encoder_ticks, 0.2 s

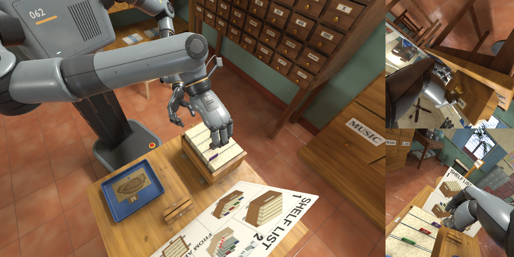R joints 86 25 -68 67 -138 83 -100, 678 46 236, 15 -3 -99, 93 -33 15, 19, tips 17 29 124, 25 64 125, 6 64 125, -14 65 121. L joints -8 58 -44 116 12 9 -89, 483 138 64, 96 -28 -1, 26 88 40, 45, tips 19 -17 123, 26 -79 125, 6 -78 124, -15 -72 121. Torso joints 664. Camera 792 -212 661, -35 45 -82, 77 64 2
3025,2328,1269,2813,482,2991,914,19,17,29,124,25,64,125,6,64,125,-14,65,121,1956,2710,1544,3371,2182,2148,1041,45,19,-17,123,26,-79,125,6,-78,124,-15,-72,121,664

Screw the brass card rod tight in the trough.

3025,2328,1269,2813,482,2991,914,19,17,28,124,25,64,125,6,64,125,-14,65,121,1858,2739,1592,3435,2160,2159,1031,50,17,-14,123,27,-81,125,6,-81,124,-16,-80,121,664
